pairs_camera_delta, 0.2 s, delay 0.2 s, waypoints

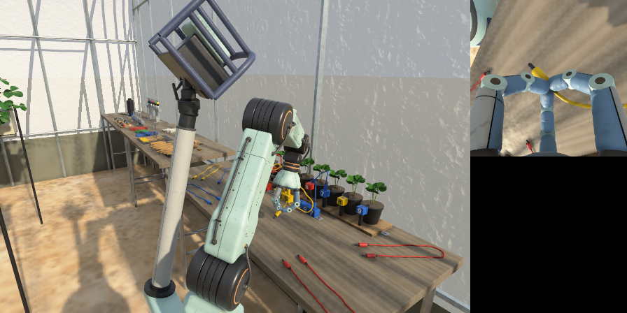R 162 196 1007, -21 98 5, 69 11 72, 2, tips 0 -8 129, 9 3 132, -8 3 132. Base. Camera 561, -1 -95 -30

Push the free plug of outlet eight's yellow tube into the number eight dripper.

position x=+89 y=-45 z=+16 rotation rx=+15.8 ry=+8.5 rz=-18.1 grip=-2 thumb thumb_x=+0 thumb_y=+7 thumb_z=-3 index index_x=-17 index_y=-7 index_z=-13 middle middle_x=+17 middle_y=-8 middle_z=-13
